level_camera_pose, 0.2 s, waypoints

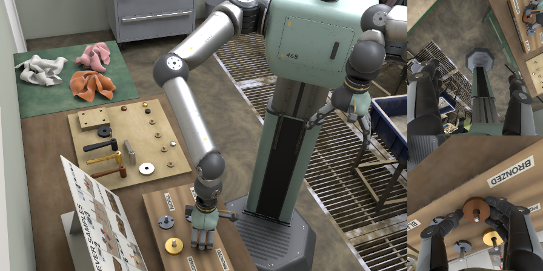R 68 1101 742, 0 100 0, -9 0 -100, 50, tips 0 -32 145, 23 28 147, 0 36 147, -23 26 146. L 402 733 829, 0 100 0, -95 0 31, 126, tips 0 76 145, 23 -74 147, 0 -74 147, -23 -74 147. Base. Camera 1160, 4 68 73, 100 -6 0
R517775435500600500491500400050t500500500i500500500m500500500r500500500 L601683457500600500405500531126t500500500i500500500m500500500r500500500 B500500500

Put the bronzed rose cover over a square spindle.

R517775435500600500491500400036t500501500m500499500r500499500
